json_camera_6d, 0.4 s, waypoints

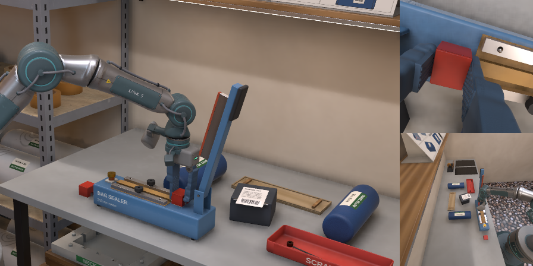R -67 171 1736, -5 94 35, -84 -23 49, 34. Base. Camera 854, 4 -94 -34
{"arm": {"position": [-0.067, 0.171, 1.736], "rotation": [-0.541, 0.266, -0.797, -0.839, -0.231, 0.493], "gripper": 0.034}, "base": [0.000, 0.000, 0.000]}

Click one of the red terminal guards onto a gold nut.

{"arm": {"position": [-0.068, 0.174, 1.737], "rotation": [-0.541, 0.267, -0.797, -0.839, -0.231, 0.493], "gripper": 0.000}, "base": [0.000, 0.000, 0.000]}
